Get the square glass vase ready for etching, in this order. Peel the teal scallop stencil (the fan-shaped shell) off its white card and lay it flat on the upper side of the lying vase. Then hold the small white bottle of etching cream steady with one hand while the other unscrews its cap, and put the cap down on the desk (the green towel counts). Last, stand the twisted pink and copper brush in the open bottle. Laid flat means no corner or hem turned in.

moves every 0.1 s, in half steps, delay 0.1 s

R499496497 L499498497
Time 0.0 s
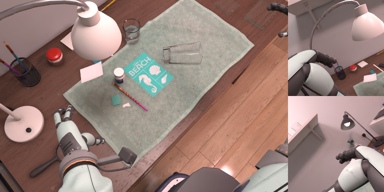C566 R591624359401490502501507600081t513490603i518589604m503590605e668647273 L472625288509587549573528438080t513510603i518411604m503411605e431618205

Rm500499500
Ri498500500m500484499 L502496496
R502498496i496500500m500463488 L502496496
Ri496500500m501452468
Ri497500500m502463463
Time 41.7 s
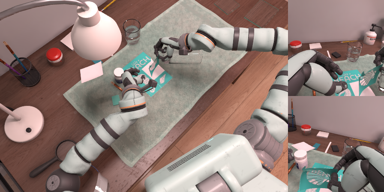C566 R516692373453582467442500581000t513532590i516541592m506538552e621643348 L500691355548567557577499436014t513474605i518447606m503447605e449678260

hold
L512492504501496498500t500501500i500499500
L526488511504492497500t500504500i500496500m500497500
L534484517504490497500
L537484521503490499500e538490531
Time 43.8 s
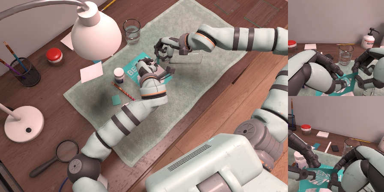C566 R517692373453582467442500582000t513532590i516541592m506538552e621643348 L512688365544564563582500443007t513471604i518452605m503450605e463675270

L499496497t501495499i500504499m500502500
Lt501494498
L498496495t500501500i500499500m500501500
L497496492t500498499i500501499m500501499
L497496492t500497499i500502499m500501499
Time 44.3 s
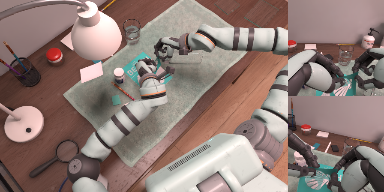C566 R517692373453582467442500582000t513532590i516541592m506538552e621643348 L512688365544564563582500443000t513466603i518455604m503452605e462675270

L497498492
L496498491
L497496492
hold
hold
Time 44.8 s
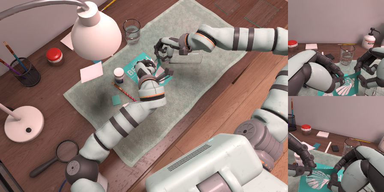C566 R516692373453582467442500582000t514531591i516541592m506538552e621643348 L511688363544564563582500443000t513465603i518455604m503453604e461676269

hold
hold
hold
hold
hold
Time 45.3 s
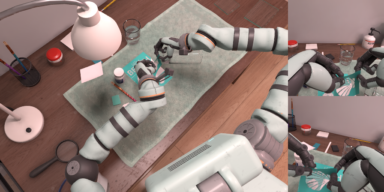C566 R517692373453582467442500582000t514531591i516541592m506538552e621643348 L511688363544564563582499443000t513465603i518455604m503453604e461676269

hold
hold
Lt500500501i499500500
Lt500503501i500498501m500499501
L498496495t500504501i500497501
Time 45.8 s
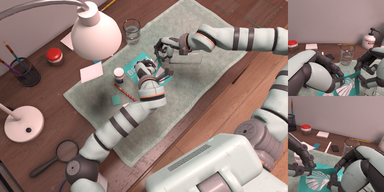C566 R517692373453582467442500582000t514531591i516541592m506538552e621643348 L511688363544564563582500443000t513466603i518455604m503453604e461676269

hold
L496496494
L496496491
L496498489
L498498490
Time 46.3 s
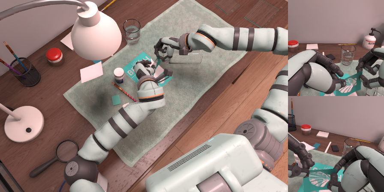C566 R517692373453582467442500582000t513531591i516541592m506538552e621643348 L510688362544564563582500443005t513470604i518452605m503452605e460676268

L497496492
L497496492
hold
hold
L498498495
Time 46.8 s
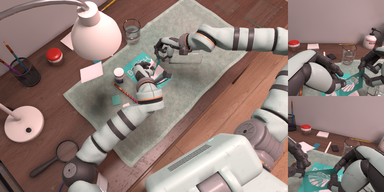C566 R517692373453582467442500582000t513531591i516541592m506538552e621643348 L509688361544564563582500443005t513470604i518452605m503452605e459677267

L496498491
L494498490
L496498491
L496498489
L496498487e491496496
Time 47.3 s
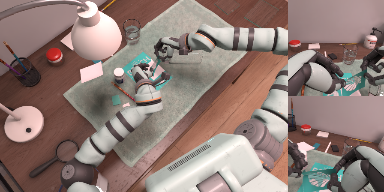C566 R517692373453582467442500581000t513531591i516541592m506538552e621643348 L508689360544564563582500443005t513470604i518452605m503452605e458678266

L494498486
L492500485
L493500483
L493500483
hold
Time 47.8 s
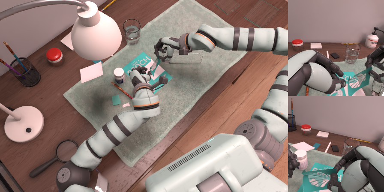C566 R517692373453582467442500582000t513531591i516541592m506538552e621643348 L506689356544564563582500443005t513470604i518452605m503452605e455678264

L498496495
hold
hold
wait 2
L505498503500498500500t500506500i500494500m500494500
L511500510t500508500i500492500m500491500
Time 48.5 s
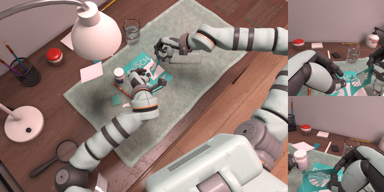C566 R517692373453582467442500582000t513531591i516541592m506538552e621643348 L506690355544564563582500443005t513470604i518452605m503452605e454679263

L513500518502498501500
L518500522502498501500
L518500522t500502500i500498500
L518500522
L515498519
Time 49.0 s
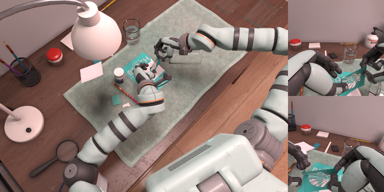C566 R517692373453582467442500582000t513531591i516541592m506538552e621643348 L510691361543564564583500444021t513477604i518444605m503443605e460678267

L510496512e515490510
L504496504e506492505
Le503498504
hold
hold
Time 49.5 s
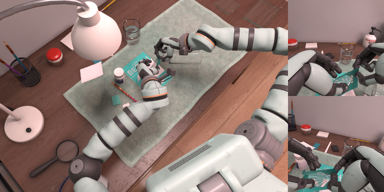C566 R517692373453582467442500582000t513531591i516541592m506538552e621643348 L512691365543564564583500444022t513478604i518443605m503443605e463677270

hold
hold
hold
L502496496
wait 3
L499496497t500495500i500505500m500505500
hold
Li500505500
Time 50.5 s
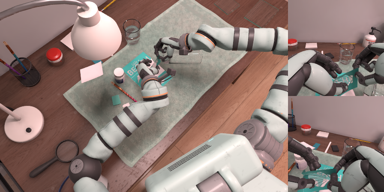C566 R517692373453582467442500581000t513531591i516541592m506538552e621643348 L512691365543564564583500444018t513476604i518445605m503445605e463677270

Lt500496500i500505500m500505500
Lt500497500i500505500m500505500
Lt500496500i500505500m500505500
Lt500496500i500506500m500505500
Lt500496500i500506500m500505500
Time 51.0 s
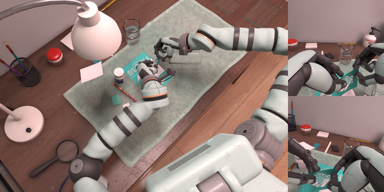C566 R517692373453582467442500582000t513531591i516541592m506538552e621643348 L512691365543564564583500444005t513470604i518453606m503452605e463677270

Lt500496500i500506499m500505500
Lt500496500i500506498m500505500
Lt499495500i500506498m500505500
Lt500494500m500505500
Lt500493500
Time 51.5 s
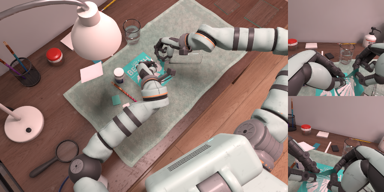C566 R517692373453582467442500582000t513531591i516541592m506538552e621643348 L512691365543564564583500444000t513467605i519458605m503459606e463677270

Lt500494498i499502499
Lt501493498i499503499m501504498
L498496495t501492498i499505498
hold
hold
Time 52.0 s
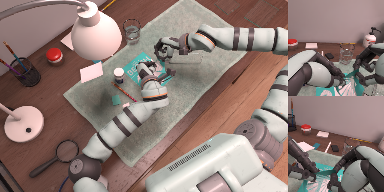C566 R517692373453582467442500581000t513531591i516541592m506538552e621643348 L512691364543564564583500444000t512467606i519458605m503460607e463677270

L498496495
hold
L498498495
L497498492
L497496492
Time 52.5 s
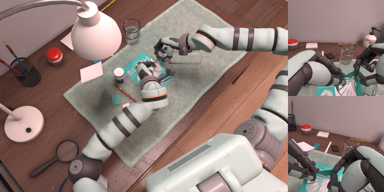C566 R516692373453582467442500581000t513531591i516541592m506538552e621643348 L512691364543564564583500444000t513466606i519458606m503459607e463677269

L497496492
L497496492
L497496492
hold
hold
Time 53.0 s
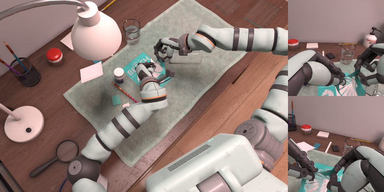C566 R516692373453582467442500581000t514531591i516540592m506538552e621643348 L511691363543564564583500444000t513466606i519457606m503460607e462677269

hold
L500498496
hold
L498496495t500493498i499505498
L495496493
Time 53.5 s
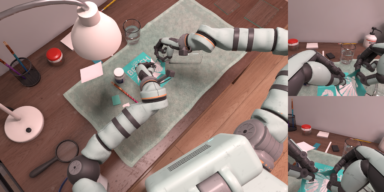C566 R516692373453582467442500581000t514531591i516540592m506538552e621643348 L511691363543564564583500444000t513466606i519457606m503460607e462677269

L494496490
L495496488
Rt501509495 L495496488
L495496488t499494498i498506498
L493496487
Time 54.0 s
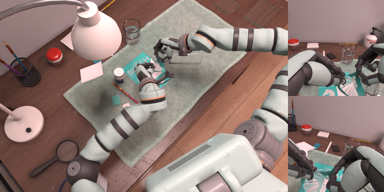C566 R516692373453582467442500581000t515530592i516540591m506538552e621643348 L511691362543564564583500444000t514465606i520456606m503460606e461678268

L493496487
Rt500510495 L492496489
hold
hold
hold
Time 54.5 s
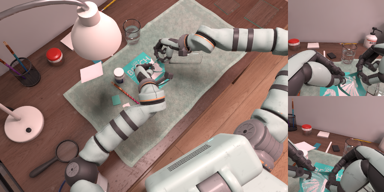C566 R516692373454582467442500581000t516530593i516540591m506538552e621643348 L510691362543564564583500444000t514465605i519454607m503460606e460678268

hold
hold
L497496496
L503496504
L505496507
L506496505m500503499
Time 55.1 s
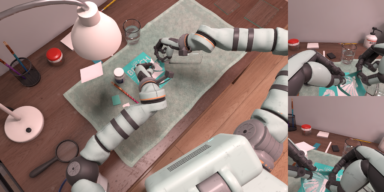C566 R516692373454582467442500582000t516530592i516540591m506538552e621643348 L511691363543564564583500444000t514465605i519455606m503460606e461678268

L505496503
L505496503
hold
hold
hold
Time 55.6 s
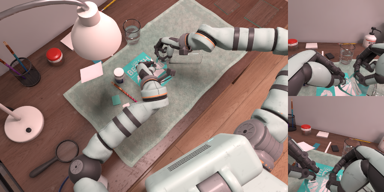C566 R517692373453582467442500582000t515530592i516540591m506538552e621643348 L512691364543564564583500444000t514465606i519455606m503461606e463678269

Lt499495499i499506498m501501499
Lt499499499i499502499m500497499
Lt499503499i499498499m500492499
Lt499505499i499496499m500491499
Lt499506499m500492500
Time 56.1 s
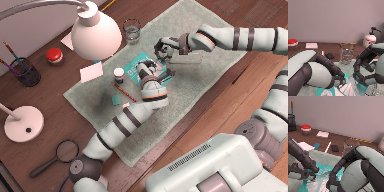C566 R517692373453582467442500582000t515530592i516540591m506538552e621643348 L512691364543564564583500444000t513466605i518455606m503456605e463678269

Lt500504500m500496500
Lt500502500
hold
hold
hold
Lt500505500i500495500m500495500
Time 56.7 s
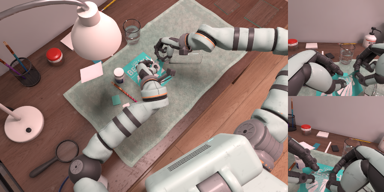C566 R517692373453582467442500582000t515530592i516540591m506538552e621643348 L512691364543564564583500444007t513471605i518451605m503451605e463678269

Lt500509500i500490500m500491500
Li500491500
hold
hold
hold
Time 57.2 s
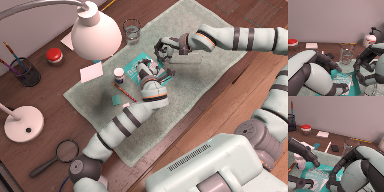C566 R517692373453582467442500582000t515530592i516540591m506538552e621643348 L512691364543564564583500444024t513479605i518442605m503442605e463678269

Lt500501500
hold
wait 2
L496496494e496494498
L493494487e491494496
L490492484
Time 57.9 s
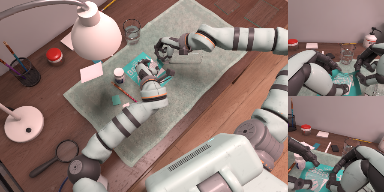C566 R517692373453582467442500582000t515530592i516540591m506538552e621643348 L511690364543564564583500444025t513480605i518441605m503442605e463677269

L488492480
L482490473
L478488469
L480486470
L482490473
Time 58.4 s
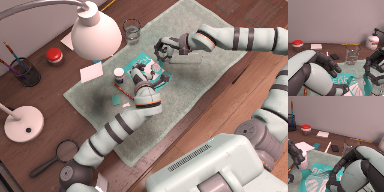C566 R516692373453582467442500581000t515530592i516540591m506538552e621643348 L506688357543564564583500444025t513480605i518441605m503442605e457678265

L489492481
L496494491
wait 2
Lt500501500i500499500
L500496496t500507501i499491501m501507495
Lt500518501i497480501m501518481
